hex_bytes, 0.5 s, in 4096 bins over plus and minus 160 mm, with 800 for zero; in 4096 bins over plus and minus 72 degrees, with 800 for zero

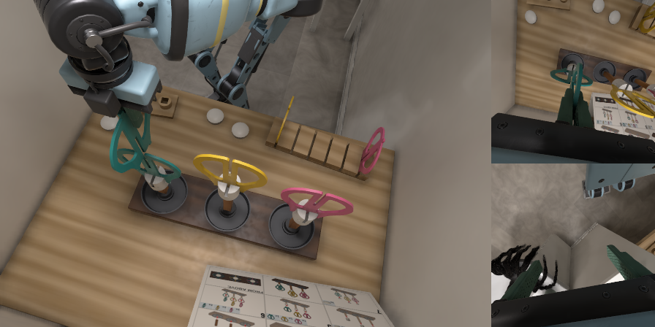R -405 435 1059, 0 100 0, 65 0 -76, 110. L -152 445 258, -1 100 0, 97 1 -25, 4. Base. Camera 834, 6 92 38, 100 -7 0

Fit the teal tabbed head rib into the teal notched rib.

800800800800800800000801801A9B800800800FED800800800
